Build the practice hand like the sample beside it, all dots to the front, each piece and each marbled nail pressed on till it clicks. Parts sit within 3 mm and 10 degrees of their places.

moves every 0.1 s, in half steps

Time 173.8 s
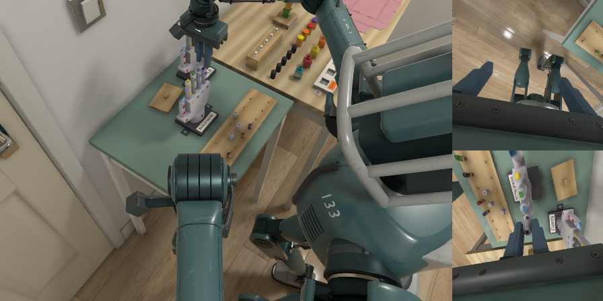C557 R493667427500600500413500550014e563625448 L495645298499600500524500597110e502603224

R500524500
R500516500
R500510500
R500512500
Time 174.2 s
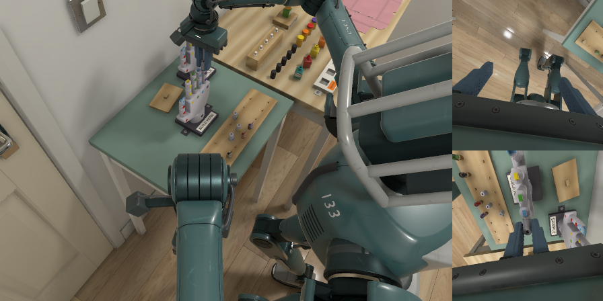C557 R493671427500600500413500550014e563627448 L495645298499600501524500597110e502603224

R500516500
R500522500
R502530501
R502536501e502504501
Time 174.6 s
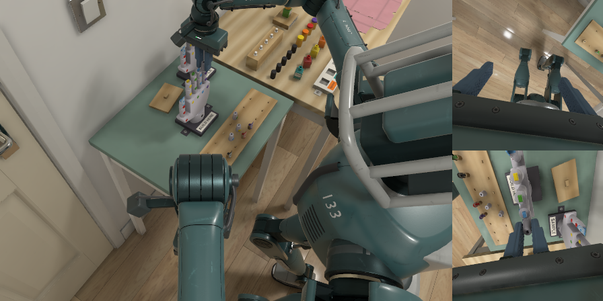C557 R493671427499600500414499550014e564627449 L495645298499600501524500597110e502603224

hold
R502532501499498497500
R502524501
R502512501
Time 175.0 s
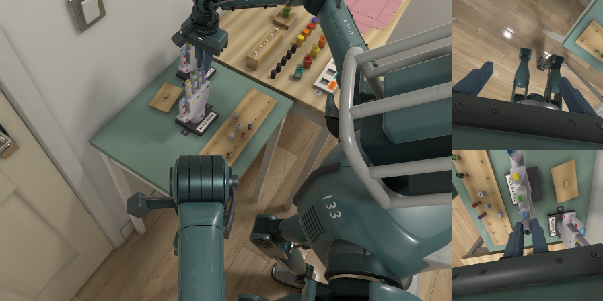C557 R493671427498600501413498550014e564627449 L495645298499600501524500597110e502603224

R500502500
R501496498
R501494498
hold
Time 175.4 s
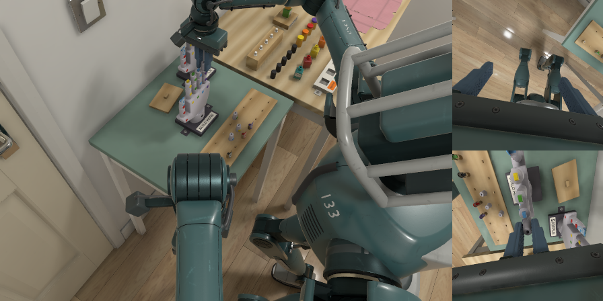C557 R493671427500600500413500550014e564627448 L495645298499600500524500597110e502603224

hold
R502494501500500500510
R502494501500500500509
hold
hold
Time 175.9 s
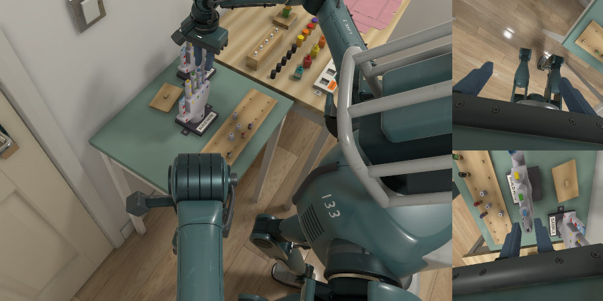C557 R493670427499600500413499550023e564626449 L495645298499600501524500597110e502603224

R500492500
R500476500
R502454497
R505438491
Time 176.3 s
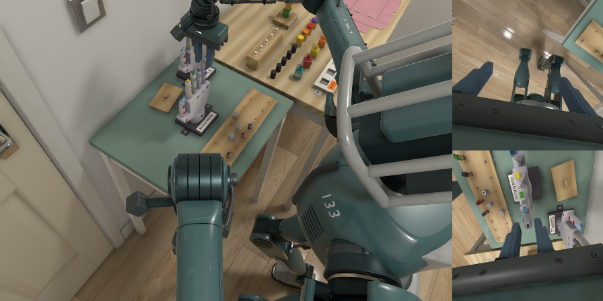C557 R493666427500600500413500550023e564625448 L495645298499600500524500597110e502603224

R514446480
R529478464
R542518448
R550554439e529514510
